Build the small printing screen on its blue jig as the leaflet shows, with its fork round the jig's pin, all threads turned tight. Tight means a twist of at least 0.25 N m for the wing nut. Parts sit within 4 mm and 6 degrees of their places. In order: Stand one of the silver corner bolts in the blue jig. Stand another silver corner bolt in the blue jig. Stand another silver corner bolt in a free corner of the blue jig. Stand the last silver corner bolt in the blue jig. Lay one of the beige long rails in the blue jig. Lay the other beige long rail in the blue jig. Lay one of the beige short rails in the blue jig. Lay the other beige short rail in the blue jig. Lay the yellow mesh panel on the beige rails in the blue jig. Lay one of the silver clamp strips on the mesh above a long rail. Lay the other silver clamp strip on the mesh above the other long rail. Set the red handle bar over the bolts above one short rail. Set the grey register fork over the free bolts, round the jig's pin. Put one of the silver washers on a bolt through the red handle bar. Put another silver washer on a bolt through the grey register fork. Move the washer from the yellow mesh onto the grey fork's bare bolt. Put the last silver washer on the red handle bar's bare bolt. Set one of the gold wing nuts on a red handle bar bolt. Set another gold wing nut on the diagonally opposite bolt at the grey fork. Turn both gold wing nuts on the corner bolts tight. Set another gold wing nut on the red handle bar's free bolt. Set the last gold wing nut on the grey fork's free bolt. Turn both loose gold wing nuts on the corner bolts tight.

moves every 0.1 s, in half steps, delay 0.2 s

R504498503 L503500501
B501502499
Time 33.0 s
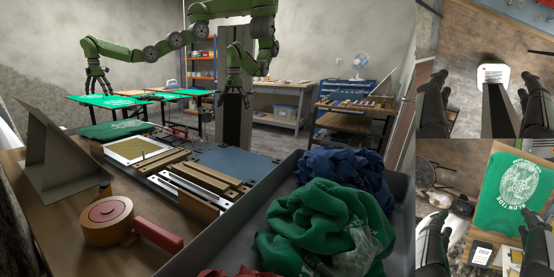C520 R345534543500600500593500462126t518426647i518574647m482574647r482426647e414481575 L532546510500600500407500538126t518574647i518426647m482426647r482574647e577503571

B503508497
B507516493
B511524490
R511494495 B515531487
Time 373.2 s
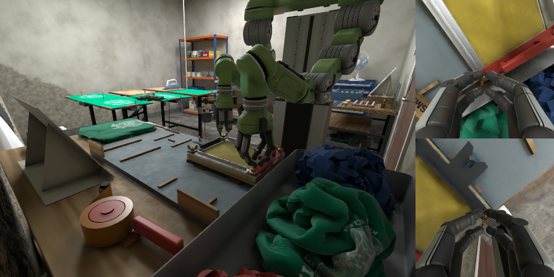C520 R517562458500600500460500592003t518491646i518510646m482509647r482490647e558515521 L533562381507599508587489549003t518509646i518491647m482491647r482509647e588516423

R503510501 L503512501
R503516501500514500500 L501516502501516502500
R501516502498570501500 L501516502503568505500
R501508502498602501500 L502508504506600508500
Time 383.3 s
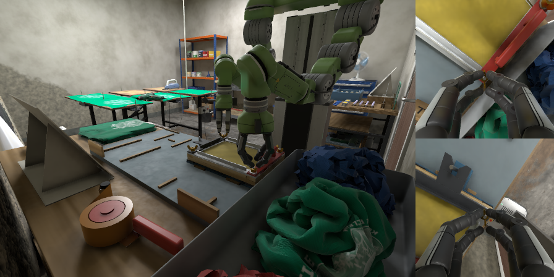C520 R517562458500600500493500600003t518490646i518510647m482509647r482490646e558515521 L533562381507599509598492517003t518510647i518491647m482490646r482509647e588517423

R501500502500390500500 L503500501491390491500
R503504501498406501500 L502506504494406492500
R503510501 L501510502
R501518502500514500500 L503518501501514502500
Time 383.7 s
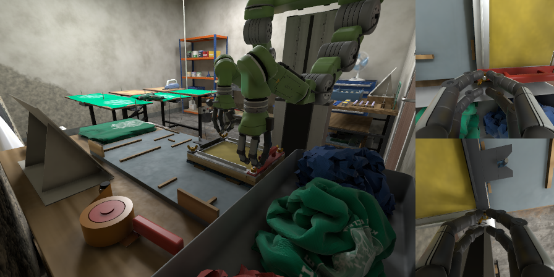C520 R517563458500600500423500564003t518490646i518510647m482509647r482490646e559513522 L533563381507599509555489583003t518510647i518491647m482490646r482509647e588517423

R501516502500566500500 L503518501503566505500
R501508502500594500500 L503508501506592508500
R503504501500604500500i500501500 L504504503508602507500t500501500
R503502501500606500500r500499501 L504502503506606508500
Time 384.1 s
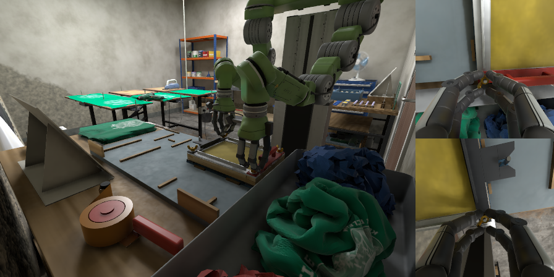C520 R517566458500600500450500586002t518490646i518509647m482509647r482491646e559516522 L533566381507599508580490559002t519508646i518491647m482491646r482509647e588517423

R503502501500608500500 L503502501507606510500m500499501
R501502502500608500500 L503502501509606509500t499503501
R503502501502608499500i500502500 L503502501508606507500m500498501e498500501
R503502501502608499500r500498501 L503500501506606508500m500498501
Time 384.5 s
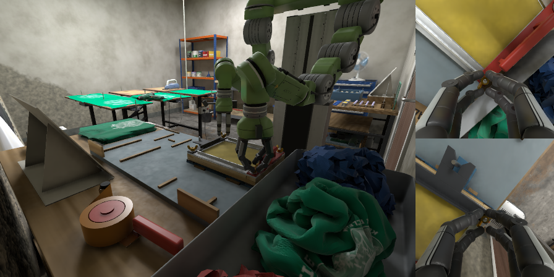C520 R517566458500600499525501597002t518490646i518509646m482509647r482491646e558520521 L533566381507599509599495485001t519508646i518491647m482492646r482509647e589517423

R503502501500572500500i500502501 L504500500504570505500t499504502
R503504501500508500500 L504502500500508500500m500498501
R503506501500474500500i500503501r500498502 L504502500497474499500t499505502m500497501
R503506501500480500500i500502501 L504504500499480498500t499505502
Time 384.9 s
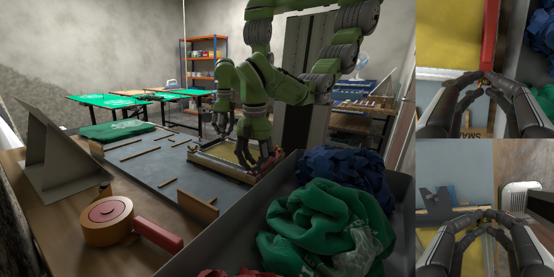C520 R517566458500600500565500576002t518490646i518509646m482509647r482491646e558523521 L533566381507599508582499443001t519508646i518491647m482491647r482509647e588517423

Rr500499500
Ri500499500r500501499 Lt499505502
hold
Lm500500501
L504502498
Lm500501500
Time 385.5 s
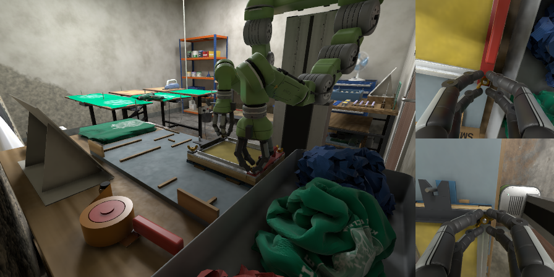C520 R517567458500600500558500581004t518490646i518510647m482509647r482490647e558523521 L533566381507599508586498450002t518509646i518491647m482489647r482509647e588517423

Lt500505502
R501498502500512500500 L504502498500504500500
R501498502500530500500 L503502501501514502500
R501500502500544500500 L503502501501522502500m500500499
R501500502500548500500 L504502500501526502500
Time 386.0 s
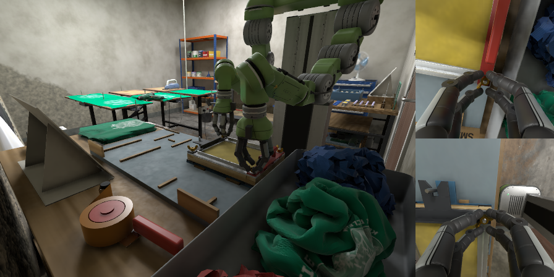C520 R517567459500600499564500577003t518490646i518510647m482509647r482490647e558524521 L533566381508599509585498448003t518509647i518491647m482490647r482509647e588517423

R499500503500548500500 L504502500501526502500
R501500502502548499500 L504502498502526504500t499506502
R501498502502550499500 L504502498502526504500
R499500503500550500500 L504502498501526502500t499507502
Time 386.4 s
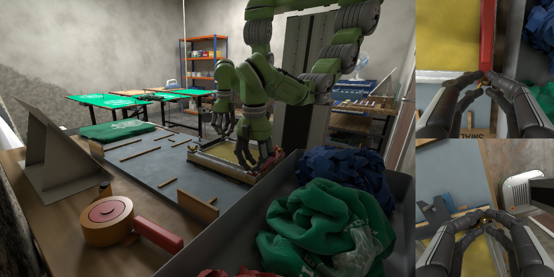C520 R517567459500600499586500551003t518490646i518509647m482509647r482491646e558526520 L533566382508599508574500433002t519508646i518491647m482491646r482509647e588517423

R499500503500550500500 L502502499501526502500
R499500503501550502500i500501500r500498500e499500498 L502502499502526504500t499508502
R499500503501548502500 L504502498502526504500
R501500502500550500500r500497501e500496500 L504502498502528504500t498509503e503506501
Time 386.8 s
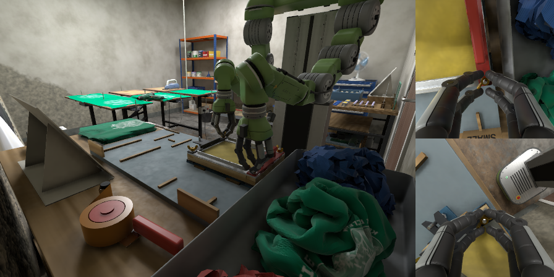C520 R517567458500600500599500517003t518490646i518509647m482509647r482492646e558527520 L533566382508599508560502420001t519508646i518491647m482491646r482509647e588516423

R502500504500546500500 L502502499501528502500
R500498504500538500500r500496501 L502502499501526502500t498510504m500499501
R499500503500534500500r500496501e500498500 L502502499502526504500
R499500503500532500500 L504502498502526504500
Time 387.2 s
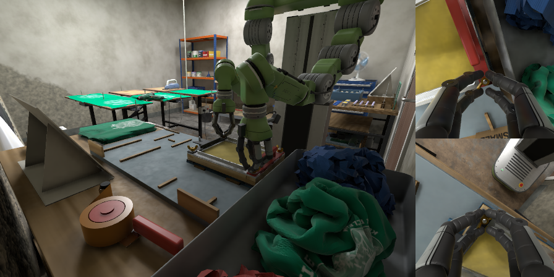C520 R517567458500600500599500485003t518490646i518509646m482509647r482492646e558527520 L533566382508599508544504410001t519508645i518491647m482491646r482509647e588517424

R502498504500528500500r500495502 L504502498502524504500t497511505
R500498504500520500500r500494502 L502502499501516502500
R500500504500514500500 L502502499501512502500t497512505
R500500504500512500500i500502501r500494502 L502504499501510502500
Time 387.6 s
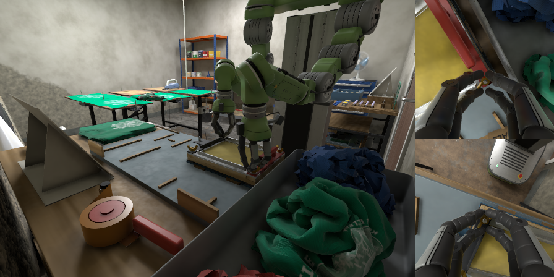C520 R517567458500600500594500465003t518490646i518509646m482509647r482492646e558527520 L533566382507599508528506404001t519508646i518491647m482490647r482509647e588516424

R500500504500514500500r500493502 L502504499501510502500
R500500504500514500500 L502504499501510502500t497513504m500500499
R502500504500512500500 L502504499501510502500
R502500504500512500500r500492503 L502504499501510502500t497514504
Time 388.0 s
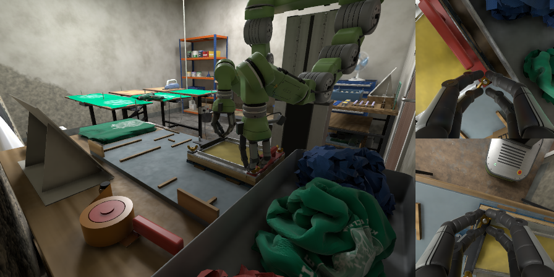C520 R517567458500600500591500458003t518490646i518509646m482509647r482492646e558527520 L533566382508599508522506403001t519508646i518491647m482490647r482509647e589516424

R500500504502512499500e500500500 L502504499501510502500e501510497
R500500504502512499500e500490500 L502504499501510502500
R500500504500514500500r500492502 L501504497501510502500t497515504m500499500
R500500504500514500500 L501504497501510502500
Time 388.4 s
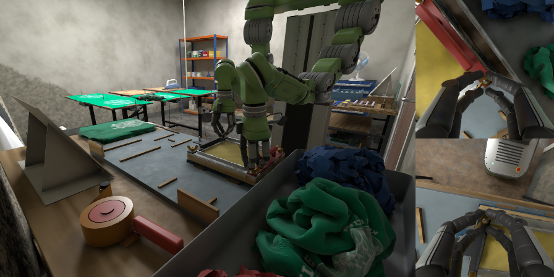C520 R517567458500600500588500452003t518490646i518509647m482509647r482492646e557527520 L533566382508599508516506401001t518508646i518491647m482491646r482509647e588517424

R500500504500518500500r500491502 L502504499502514504500
R502500504500524500500r500490503 L501504497502522504500t498516505
R501500502500526500500 L501504497502522504500
R502500504500518500500 L500498500501516502500t499505501
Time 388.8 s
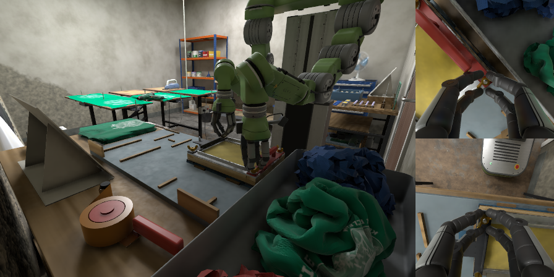C520 R517567458500600500582500443004t518490646i518511647m482509647r482490647e557527520 L534566382507599508507507401008t517515648i518491646m482490646r482509647e589517424

R500500504500514500500 L502498504501510502500t501492498
R500500504500512500500 L502498504501508502500t502488497m500501500
R500500504500512500500 L504498503500508500500t502489497
R501498502500498500500 L502498504500498500500t501490497
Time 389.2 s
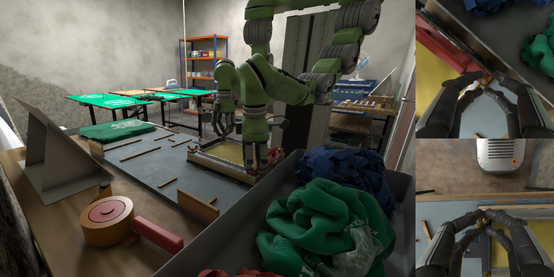C520 R517567458500600500575500434002t518490646i518509646m482509647r482491647e558527520 L533567381507599508496508400012t517519649i518491647m482490646r482509647e589517424

Ri500503501 Lt501491497
Lt500490496
Ri500504501 Lt500490496m500501500
hold
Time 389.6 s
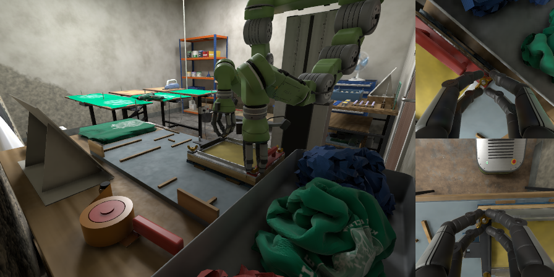C520 R517567458500600500576500435002t518490646i518509646m482509647r482490647e558527520 L533567381507599508496508400007t519513648i518491647m482490647r482509647e589517424

Rr500493502 L502498504500494500500t499496498
L502496504498468496500
L504496503496450495500t499500500
L504496503496464497500t500503502
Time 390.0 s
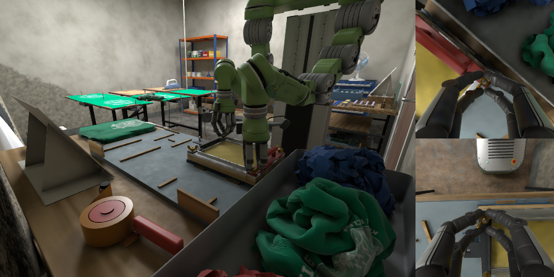C520 R517567458500600500576500435003t518490646i518509647m482509647r482490647e558527520 L533567381507599508501508400000t519505645i518490647m482491646r482509647e589517424

Lt500504502
hold
Ri500504501
Lt500501500
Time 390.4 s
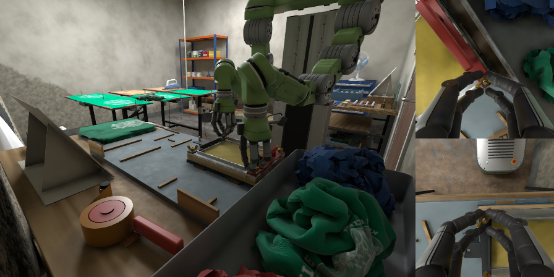C520 R517567458500600500576500435003t518490646i518509647m482509647r482490647e558527520 L534566382507599508522506403002t518508646i518490647m482491646r482509647e589517424

hold
Rr500493502 L501498502500502500500
L501498502501512502500
L501500502501522502500
Rr500494502 L503500501501524502500
L504498503501526502500
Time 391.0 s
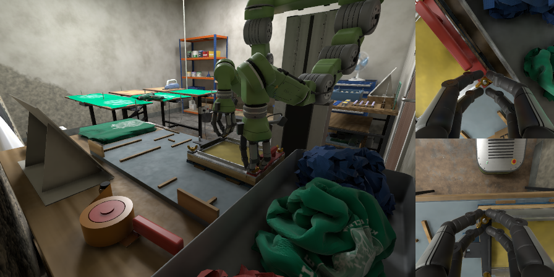C520 R517567458500600500576500435003t518490646i518509647m482509647r482490647e558527520 L533566381507599508516507401003t518509646i518490647m482491646r482509647e589517424

Ri500504501 L504498503503526501500
L501498502504526503500m500499500
L503498501502526504500
L504498503501526502500
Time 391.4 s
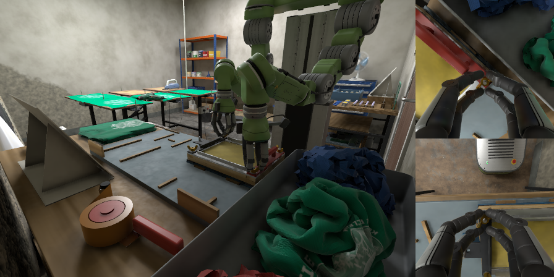C520 R517567458500600500576500435003t518490646i518510647m482509647r482491647e558527520 L534566382507599508497508400002t519509646i518491646m482492646r482509647e589516424

L504498503501526502500t499502501m500497501
L503498501501524502500m500496501
L503498501501518502500t498503502
L504498503501514502500m500495502
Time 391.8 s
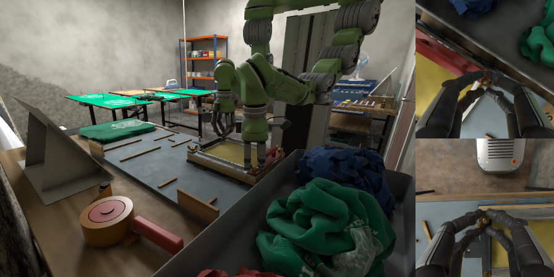C520 R517567458500600500576500435003t518490646i518510647m482509647r482491647e558527520 L533566382507599508479509403001t520508646i518491646m482493646r482509647e589516424

L504498503501512502500
L503500501501510502500t497504501m500494502
L503500501501510502500m500493503
Rr500493502 L503500501500512500500t497505501m500492503
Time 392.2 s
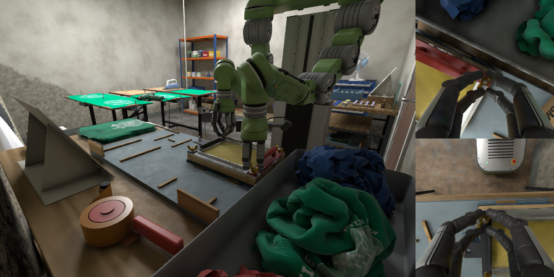C520 R517567458500600500576500435003t518490646i518510647m482509647r482491647e558527520 L533566382507599508470509405001t520508646i518491647m482494645r482509647e589516424

L503500501500512500500t496505502m500491503
L503500501501512502500t496506502
R503498501500500500500 L503498501500498500500m500490503
Lt496506502m500490503
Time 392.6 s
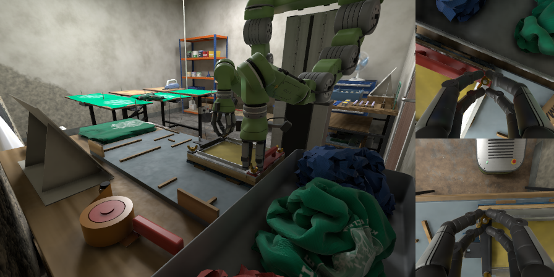C520 R517567458500600500576500435003t518490646i518510647m482509647r482491647e557527520 L533566382507599508465510407001t520508646i518491647m482494645r482509647e589516424

Lm500489504
R501498502 Lt497506502
Lm500489504
R501498502500484500500 L501498502497484499500m500488504
R501494502500444500500 L501496502496444495500t497507502
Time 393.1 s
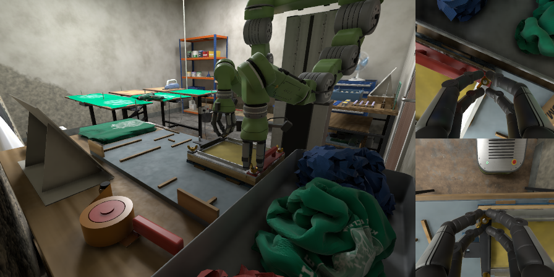C520 R517567458500600500577500436003t518490646i518510646m482509647r482490647e558527520 L534566382507599508468510406002t518509646i518491647m482493646r482509647e589516424

R501492502500426500500r500495501 L501494502496432495500m500488503
R501492502500444500500i500500501r500499500 L501492502496460497500t498503500m500497500
R501486502501472502500i500498499r500504498 L503484501t502497499m500506498
R503472501500490500500i500497499r500505498 L503474501t503495499m500508498
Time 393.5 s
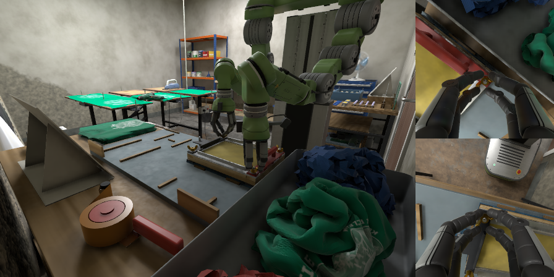C520 R517566458500600500595500469006t518490646i518513647m482509647r482485648e558524520 L534565382506599508503508400008t516515648i518491646m482482649r482509647e589517424

R498462501498498501500e496470495 L504464500500500500500t503496499m500507498e496492495
R488458499r500503500 L512456501498498501500
R466462499497504504500t500494500i500505500m500506500r500496500 L526452498494494505500t500504499i500495500m500497499r500505499
R434468497492506506500t500488500i500511500m500512500r500489500 L551452495489488510500t500510500i500489500m500490500r500511500
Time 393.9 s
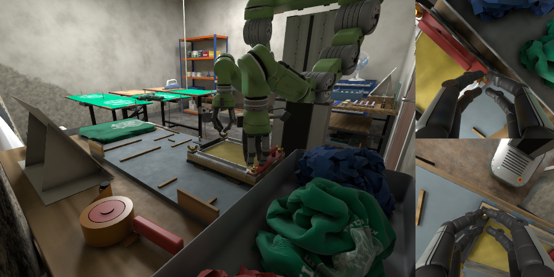C520 R516559458500600499597500477004t518490646i518510647m482509647r482489646e557519519 L534560381506600507505507400004t518510647i518491647m482489647r482509647e589515424

R412472494490506507500t500484500i500516500m500516500r500484500 L572452492485484514500t500515500i500485500m500485500r500516500
R403474492489506510500t500483500i500518500m500518500r500482500 L584448490484480517500t500517500i500482500m500482500r500518500
R399474494487506511500t500483500i500518500m500518500r500482500e455490471 L586448489482478518500t500517500i500482500m500482500r500518500
R396474493487508511500t500483500i500518500m500518500r500482500 L583450488481480516500t500517500i500481500m500481500r500518500
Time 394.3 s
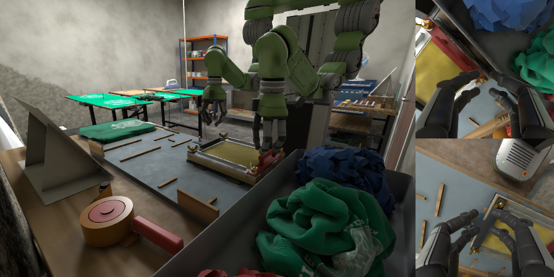C520 R500553457496600494596502473030t518476646i518522647m482522647r482478647e550518514 L545549380497600498514498401028t518523647i518479647m482479647r482521647e602518429

R398474492487508511500t500483500i500518500m500519500r500482500 L573456489485482514500t500517500i500482500m500481500r500518500
R401476493487506511500t500485500i500517500m500517500r500483500 L558466492487484511500t500516500i500482500m500482500r500518500
R408478494489506510500t500490500 L544476494490488507500
R424480495491506509500 L527486496495494504500
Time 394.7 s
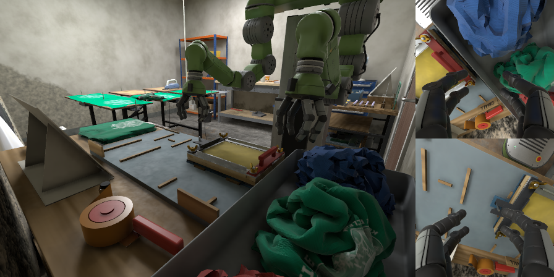C520 R478547455489598486595506468074t518454647i518545647m482545647r482456647e539516508 L561539377485598484529489405073t518545647i518456647m482456647r482543647e614521435

R446486495492504506500 L513492498
R470490497495502504500 Le516466519
R487494500 Le516466519
hold
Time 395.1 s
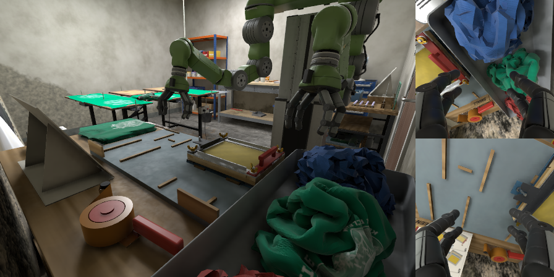C520 R463544454484597480593508465090t518447647i518553647m482552647r482447647e531514505 L566536376483597480533487407089t518552647i518447647m482447647r482553647e616521436

R501498502 Le515470517
L503498501
Le515470517
hold
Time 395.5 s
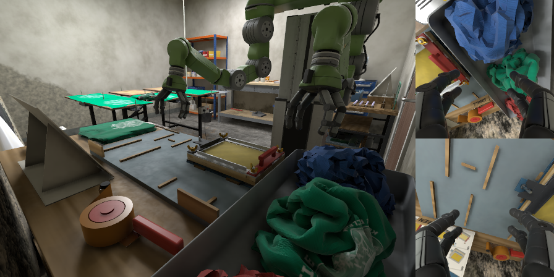C520 R462544454484597480593509465090t518447647i518553647m482553647r482447647e531514505 L566536376484597481533487407089t518553647i518447647m482447647r482553647e616521436

hold
hold
hold
hold
